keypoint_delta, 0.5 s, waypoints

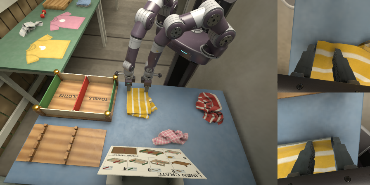R -26 814 587, 0 100 -5, -1 5 100, 38. L 109 814 585, 0 100 -5, 0 -5 -100, 38. Base. Camera 1644, 5 83 55, 100 -6 0

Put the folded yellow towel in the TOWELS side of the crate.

R499505500 L500505499 B500500500
